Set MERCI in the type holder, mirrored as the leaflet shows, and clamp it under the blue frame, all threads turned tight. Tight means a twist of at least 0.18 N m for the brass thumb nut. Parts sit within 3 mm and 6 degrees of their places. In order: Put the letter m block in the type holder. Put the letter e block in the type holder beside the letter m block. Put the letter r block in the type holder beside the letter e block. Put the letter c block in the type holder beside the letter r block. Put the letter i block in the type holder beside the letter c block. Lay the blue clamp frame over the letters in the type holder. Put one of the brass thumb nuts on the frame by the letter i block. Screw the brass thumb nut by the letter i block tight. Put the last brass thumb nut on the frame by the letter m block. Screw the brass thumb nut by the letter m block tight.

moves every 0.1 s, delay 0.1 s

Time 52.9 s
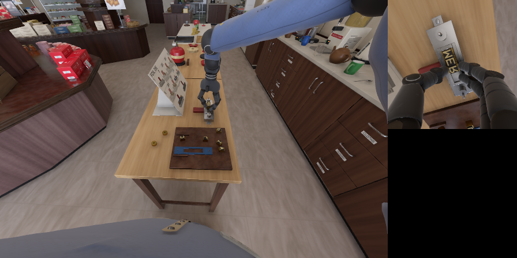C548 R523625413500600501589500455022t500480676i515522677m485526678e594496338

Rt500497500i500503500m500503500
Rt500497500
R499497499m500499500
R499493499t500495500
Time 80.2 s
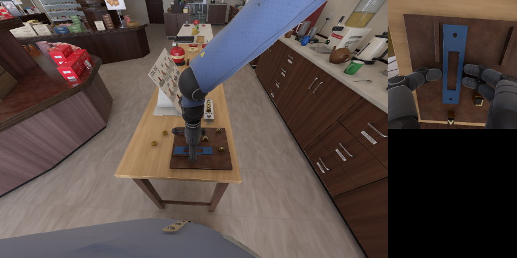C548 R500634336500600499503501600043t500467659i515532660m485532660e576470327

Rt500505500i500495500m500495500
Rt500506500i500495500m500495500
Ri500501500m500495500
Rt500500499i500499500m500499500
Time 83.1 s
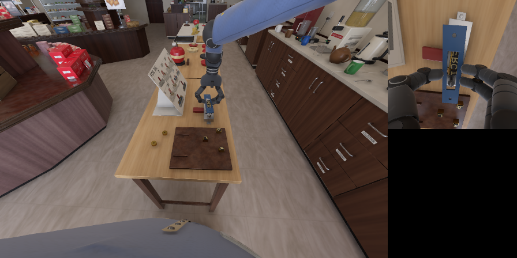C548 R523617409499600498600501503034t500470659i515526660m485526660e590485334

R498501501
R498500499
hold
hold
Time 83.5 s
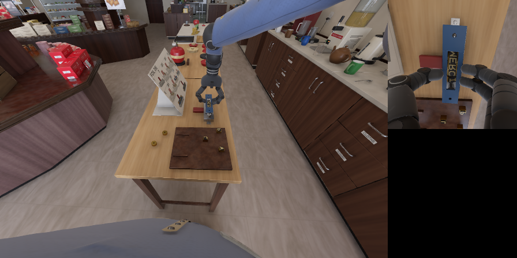C548 R524620413499600500600501494034t500470659i515526660m485526660e590487335

hold
R499499500500500501500
R500500501500500502500
R500501501
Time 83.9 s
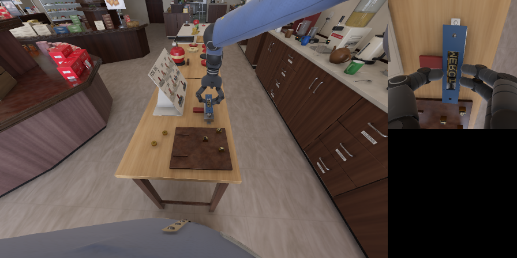C548 R524620413499600500600501494034t500470659i515526660m485526660e590487335

R499503500
R499502499
R499501499
R499501499
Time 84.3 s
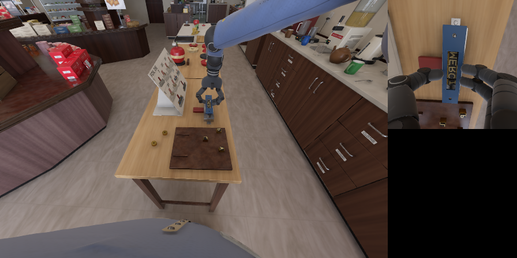C548 R525622414498600500600502495034t500470659i515526660m485526660e591488335

R499502499
R499503499
R499504500
R499504500
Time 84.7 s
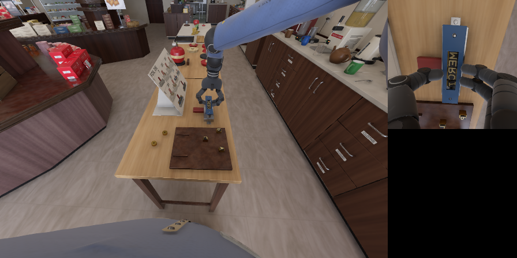C548 R525623414498600500600502495034t500470659i515526660m485526660e591489336

R499503499
R499503499
R499503500
R499503500
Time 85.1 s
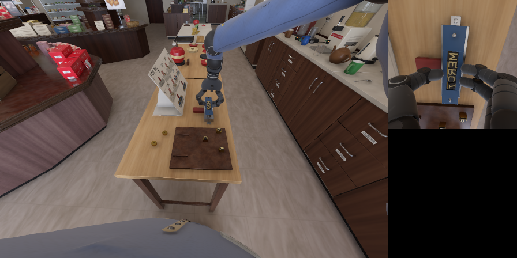C548 R525625414498600500600502495034t500470659i515526660m485526660e591491336

R499498499
hold
hold
hold
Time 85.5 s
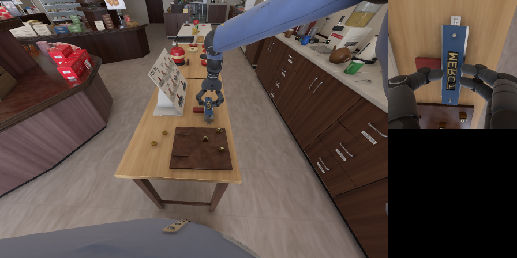C548 R525625414498600500600502495034t500470659i515526660m485526660e591491336

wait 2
Ri500493498
R499497500502500499500
R499495500503500498500
hold
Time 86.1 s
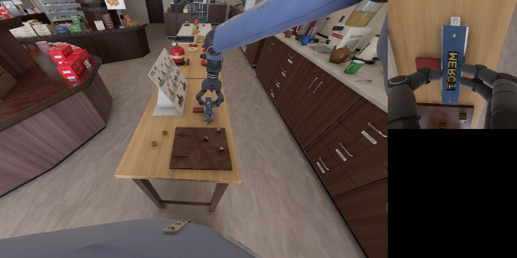C548 R525625414499600501600502495034t500470659i515526661m485526661e591490336

hold
R499499500
R499500500
R499501500
R499502500
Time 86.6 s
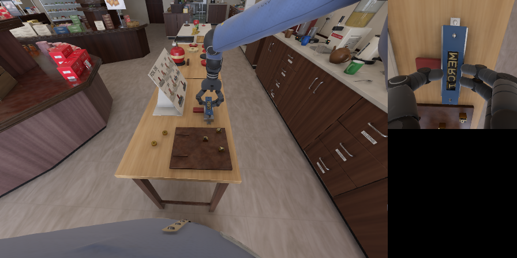C548 R525624414499600502600501494034t500470659i515526661m485526661e591490336

R499502500
R499503500
R499498500
hold
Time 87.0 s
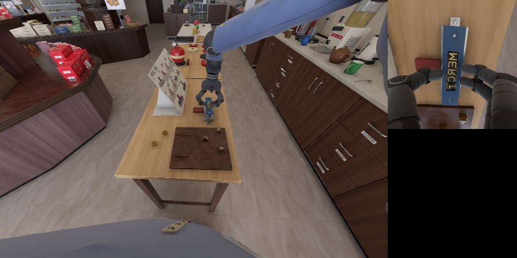C548 R525625414499600502600501495034t500470659i515526661m485526660e591490337

hold
hold
hold
hold
R499498500501500500500
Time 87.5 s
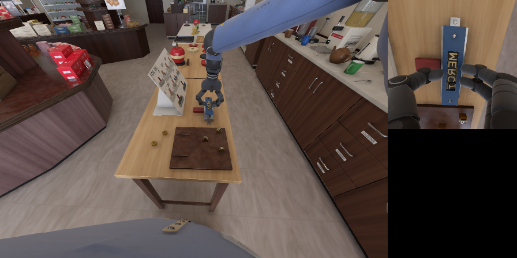C548 R525625414499600502600501495034t500470659i515526661m485526661e591490336

R499496500503500499500
R499495500503500499500
hold
hold
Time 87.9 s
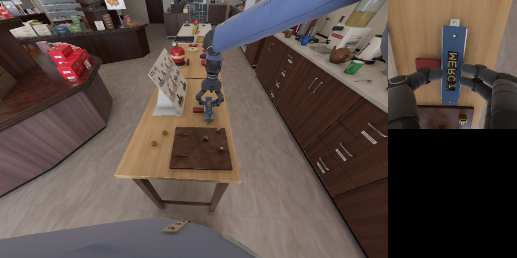C548 R525624414500600505600500495034t500470659i515526661m485526661e591489336

R499499500
R499500500
R499501500
R498502500
R498502500
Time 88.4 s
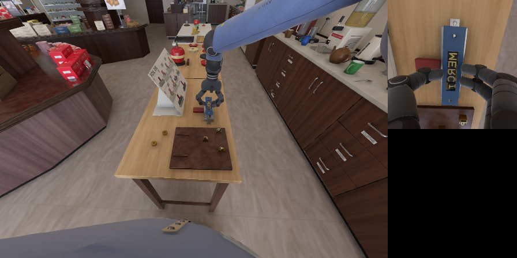C548 R525625414500600505600500495034t500470659i515526661m485526661e591489336

R499503500
R499498500
Ri500495497
Rt500510495i500496498m500488495
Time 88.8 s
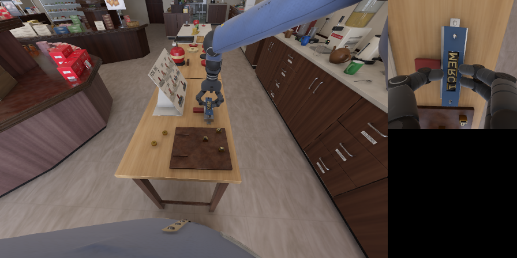C548 R525625414500600505600500495031t500471659i515522659m485527660e591489336

hold
hold
hold
R499498500501500498500
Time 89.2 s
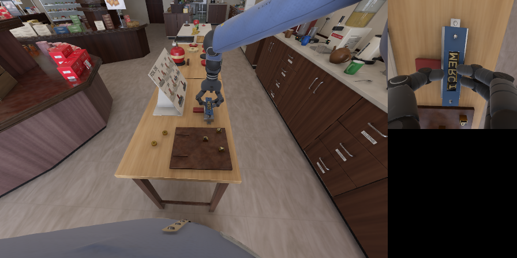C548 R525625414500600505600500495028t500472658i515517657m485528661e591489336

R499497500502500495500
R499496500503500495500
R498496500502500497500
hold
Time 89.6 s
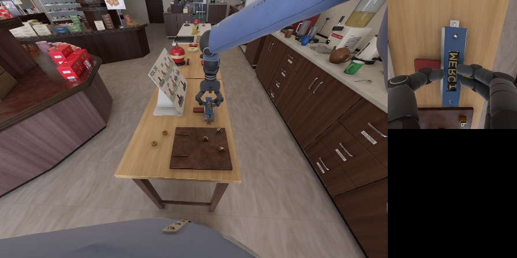C548 R525624414505600508600495495028t500472658i515517657m485528661e588488336

R499499500
R499500500
R499501500
R499503500
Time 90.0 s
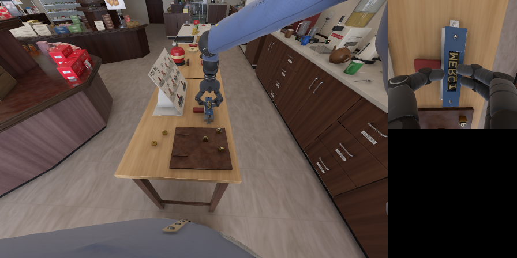C548 R524625414506600508600495495028t500472658i515517657m485528662e587487336

R499503500
R499498500t500508497
hold
hold
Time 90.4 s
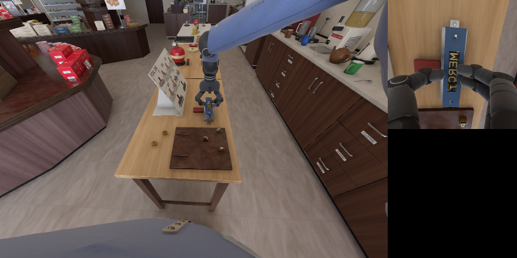C548 R524625414506600508600495495028t500473658i515517657m485528661e587488336

Rm500486494
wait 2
R500499500t500505498m500491496
Rt500501499m500498499
Rt500499500i500501500m500501500
R499499500t500498500i500503500m500503500
Rt500496500i500504500m500505500
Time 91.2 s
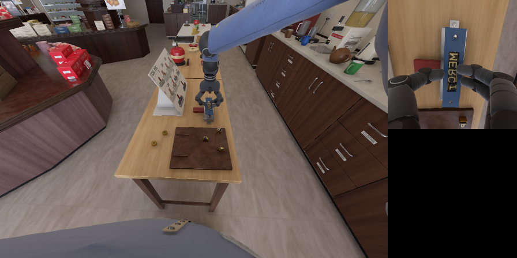C548 R524625414506600508600495495028t500472658i515517657m485528661e587488336

Rt500494500i500508501m500506500
Rt500493500i500513502m500506501
Ri500512502m500502499
Ri500509502
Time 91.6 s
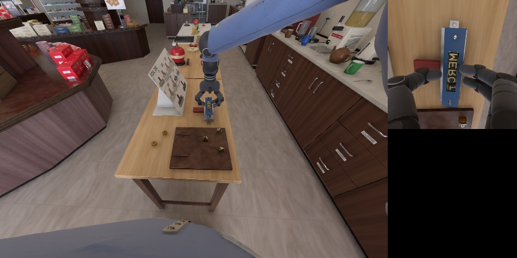C548 R524625414506600508600495495039t500467658i515523657m485533661e587488336

hold
hold
hold
R499498499
hold
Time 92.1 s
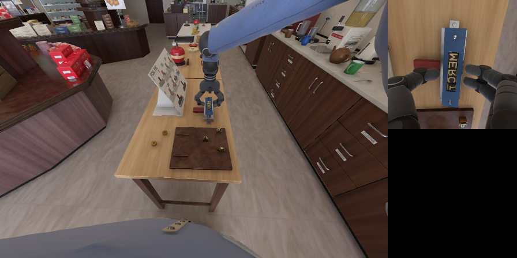C548 R524625414506600508600495495048t500463658i515534660m485534660e587488336

hold
R499500500497500498500
R498501500494501496500
R497502500493501495500
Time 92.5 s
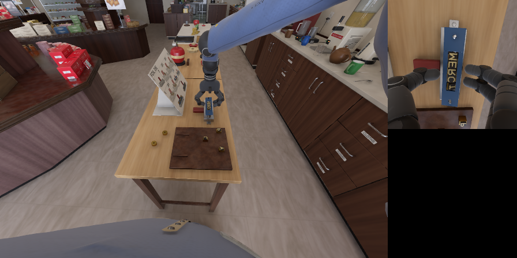C548 R525625414506600507600494495049t500463658i515534660m485534660e585488337

R497502499494501495500
R498501498496501496500
hold
R500499499499500499500
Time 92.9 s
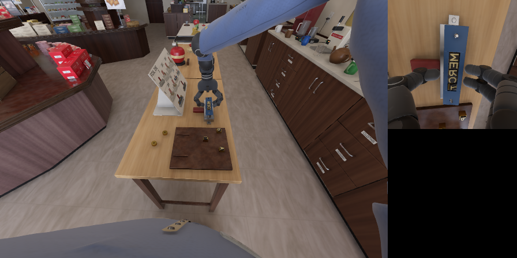C548 R524626414512599498599487494049t500463658i515534660m485534660e576489339

hold
hold
Rt500504501i500496501m500496500
Rt500505501m500495500
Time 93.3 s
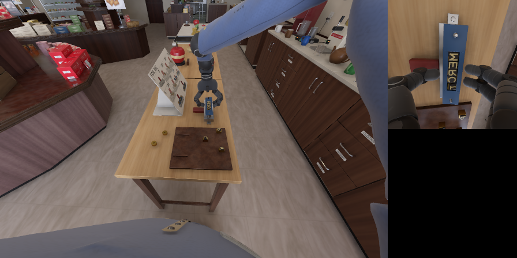C548 R524626414514599496599486494049t500463658i515534660m485534660e575490339

Rt500504500i500495500m500495500
Rt500506500i500495500m500495500
Ri500495500m500495500
Rt500504500i500500499m500500499
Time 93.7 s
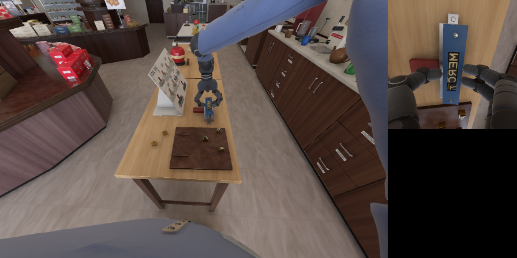C548 R524626414514599496599486494040t500468659i515530660m485530660e575489339

Rt500500499i500498499m500498499
Rt500501498i500497498m500497498
Rt500501498i500496499
Rt500502499m500497499
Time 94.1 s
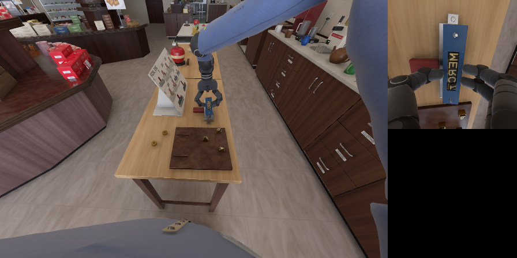C548 R524626414514599496599486494036t500471658i515528660m485528660e575489339

hold
hold
Rt500501500i500499500m500499500
Rt500499500i500501500m500501500
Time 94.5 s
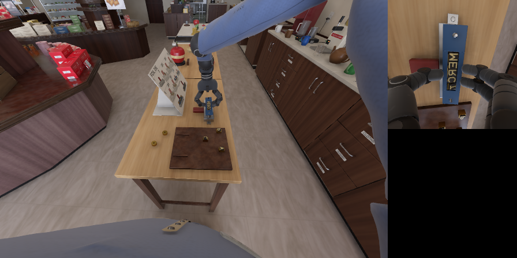C548 R524626414514599496599486494035t500470658i515528660m485528659e575489339

Rt500498500i500502500m500502500
Rt500497500i500503500m500503500
Rt500497500i500503500m500503500
hold
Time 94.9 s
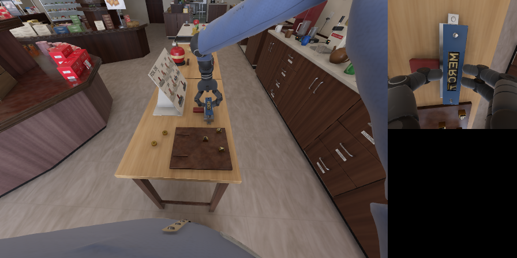C548 R524626414514599496599486494038t500469658i515530660m485529659e575489339

hold
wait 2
R499497499
hold
hold
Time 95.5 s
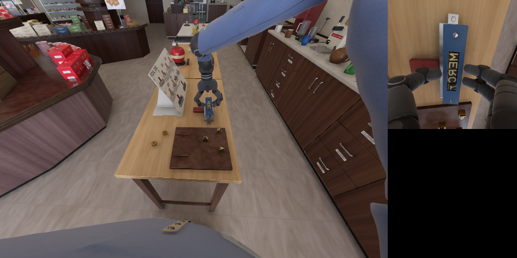C548 R524626414514599496599486494042t500467658i515532660m485531659e575489339

R498498500
hold
hold
Rt500507500i500495500m500496500
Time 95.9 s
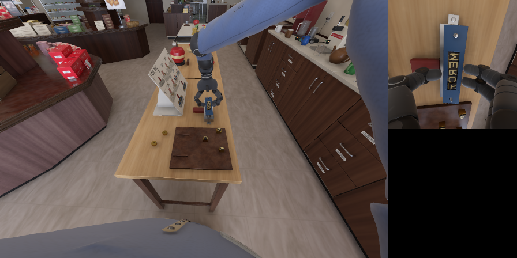C548 R524625414514599496599486494042t500467658i515532660m485531659e575489339

hold
Ri500495500m500496500
Rt500498500i500500501m500496501
Rt500501499i500498499m500498500
Rt500505497i500495498m500496498
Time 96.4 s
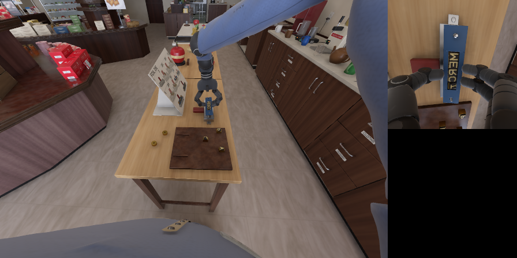C548 R524625414514599497599486494035t500471658i515528660m485528660e575489339

Rt500508497i500493497m500494497
R499499499
Rt500509496i500491497m500492497
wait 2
R499499499500500501500
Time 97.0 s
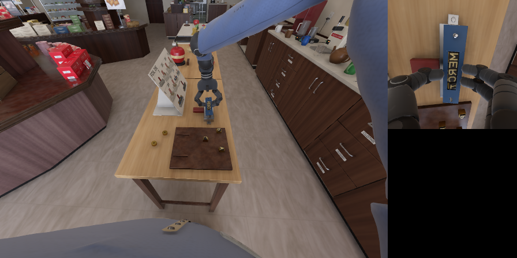C548 R524625414514599497599486494034t500471659i515528660m485528660e575489339

R500497498501500504500
R500495498501500506500
R501494499501500507500
R500494499501500507500
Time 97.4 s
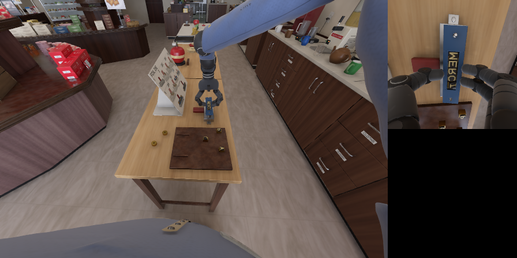C548 R525625413510599497599490494034t500471659i515527660m485527660e581489338

R500493499501500507500
R499492499501500506500
R499493499501500504500
R498495499
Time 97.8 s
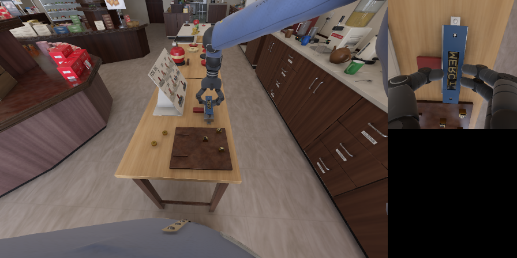C548 R524622413499600499600501494034t500471659i515527660m485527660e591489336

R499497500500500501500
R499498500
hold
hold
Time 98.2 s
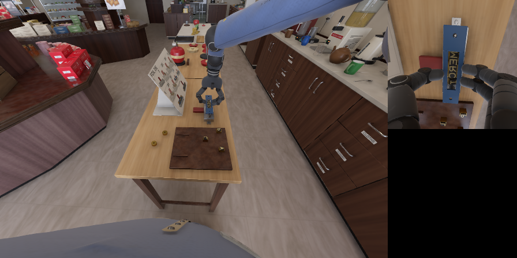C548 R524621414496600500600504495034t500471659i515527660m485527660e593489335

R499495499
R498491497
R496489487
R492490475
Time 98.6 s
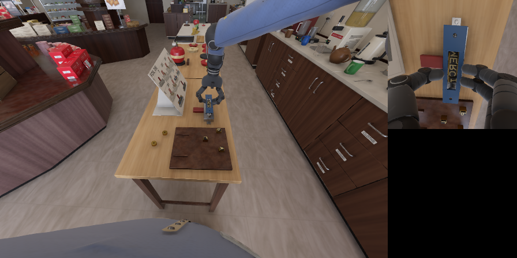C548 R524619412496600500600504494034t500471659i515527660m485527660e593489335

R487493459
R484497445500499500500
R481499438e512491490
R480499436499499500500e508491491
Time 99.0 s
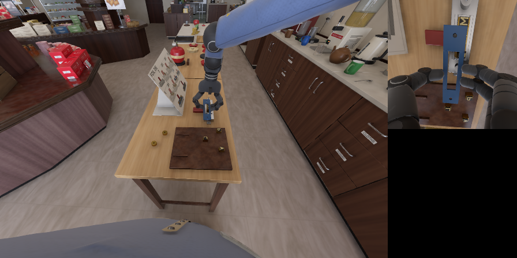C548 R519618396496600500600504495034t500471659i515527660m485527660e599484331

R480498436499499500500e507493493
R480499435499499500500e505495495
R481499435499499500500e502496497
R481501437499499500500e499498499
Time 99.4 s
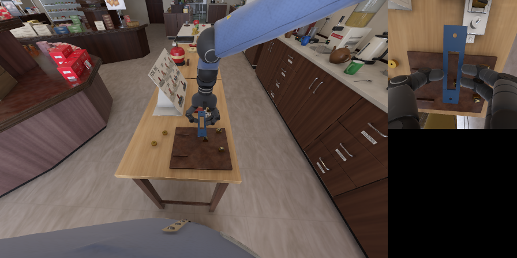C548 R510618364497600501600503497034t500471659i515527660m485527660e602480327

R482507443e495502503
R485515453499499500500e492508508
R490521470e493514512
R495523484e495517513
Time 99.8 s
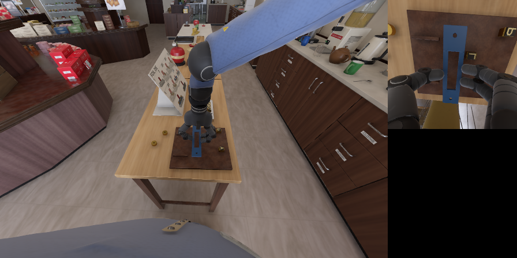C548 R504621344497600501600503498034t500471659i515527660m485527660e599479328

R498517494e498514509
R499509498e500509505
Re501505502
R498500499
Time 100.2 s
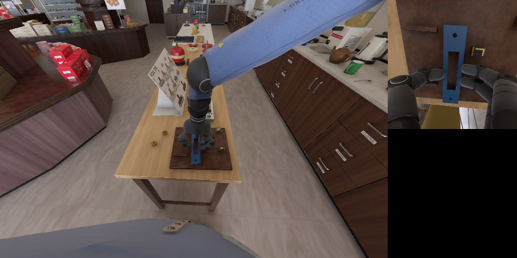C548 R503630339497600500600503498034t500471659i515527660m485527660e597485332

R498499499
hold
R499499499
R499501499
R499503499
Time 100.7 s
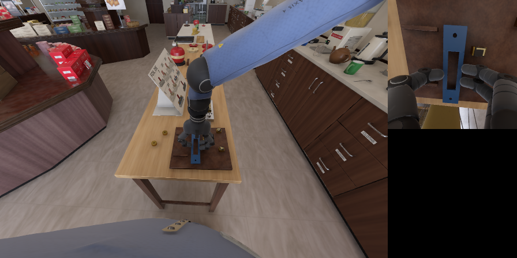C548 R502630339496600500600504498034t500471659i515527660m485527660e597485332

R499504500
R499504500
R499504499
R499504499
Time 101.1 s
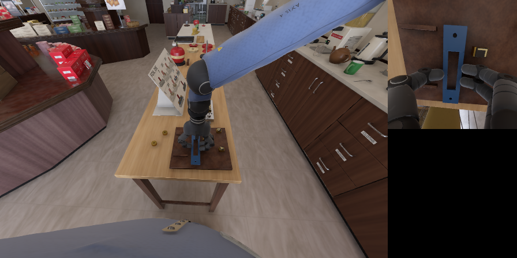C548 R503632339496600500600504498034t500471659i515527660m485527660e596487333

R499503500
R499501500
R499500499
hold
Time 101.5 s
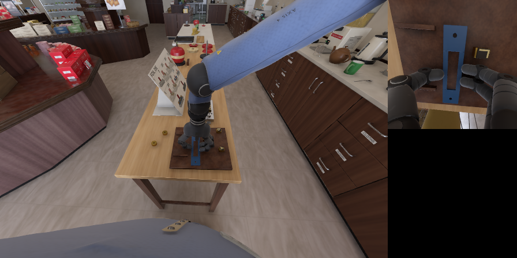C548 R503634340496600500600504498034t500471659i515527660m485527660e596488334

Rt500510495i500492497m500493498
R499500499
hold
R499499499
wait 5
Rt500507497i500495498m500496499
Rt500502500i500499500m500499500
Rt500499500i500501500m500501500
Rt500497500i500503500m500503500
Rt500496500i500504500m500504500
Rt500493500i500506500m500506500
